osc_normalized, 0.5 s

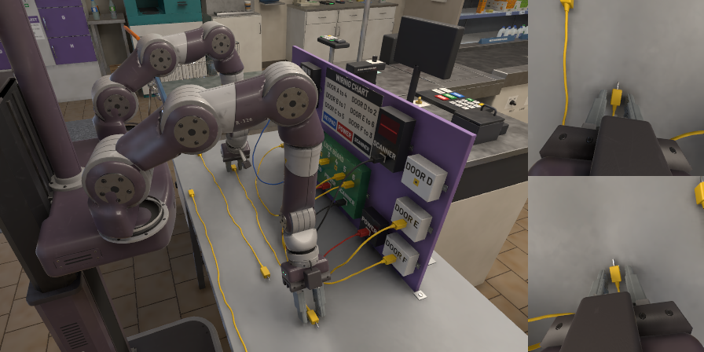R 377 -349 867, 0 -42 -91, -100 1 0, 33. L 402 307 867, 3 42 -91, 100 -7 0, 34. Base. Camera 108 -747 1537, 31 78 -55, 93 -37 0

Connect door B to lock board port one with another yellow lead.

[0.001, 0.004, 0.030, -0.005, 0.002, 0.001, 0.99, -0.001, 0.000, 0.030, 0.005, -0.006, 0.012, 1.00, 0.000, 0.000, 0.000]
